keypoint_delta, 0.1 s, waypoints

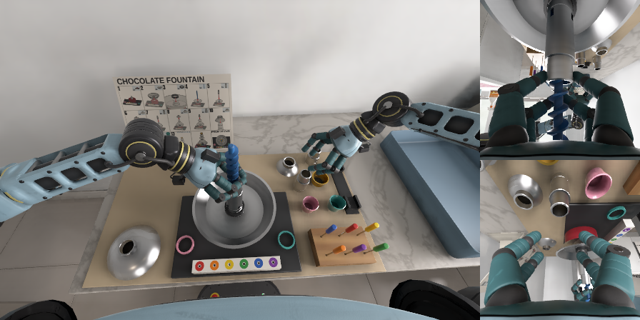R 218 464 338, -57 82 -3, 5 0 -100, 54, tips 19 -35 131, 19 35 131, -19 35 131, -19 -35 131. L -6 402 228, 74 67 3, -5 1 100, 31, tips 19 23 130, 19 -24 131, -19 -6 126, -19 7 126. Base. Head -3 54. Camera 644, 0 81 59, 100 0 0

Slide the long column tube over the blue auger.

R500500500502500504501500495i500500500m500500500r500500500 L500506500500501486498501514t500487496i500521493m500503499r500497499 B500500500 E499500
